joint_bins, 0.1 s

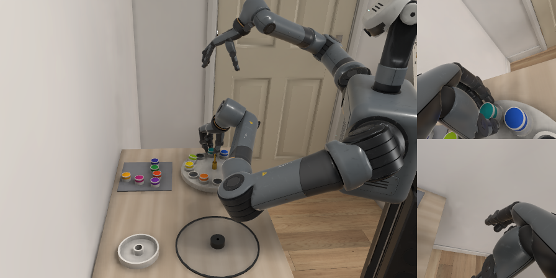R joints 60 88 -29 123 82 -85 51, 546 -265 318, 0 0 -100, 100 0 0, 96, tips 17 -13 122, 29 106 123, 6 107 125, -18 107 121. L joints 57 25 -65 105 35 -71 47, 526 -132 47, 2 0 -100, -77 64 -2, 21, tips 17 -27 123, 25 -65 125, 6 -65 124, -14 -43 56. Torso joints 565. Base. Camera 233 921 666, 25 -85 -47, -95 -30 4

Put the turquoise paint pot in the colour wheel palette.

128 128 128 128 128 128 128 255 128 128 128 128 128 128 128 128 128 128 128 128 128 128 128 128 128 128 128 17 128 128 128 128 128 128 128 128 128 128 128 128 128 128 128 128
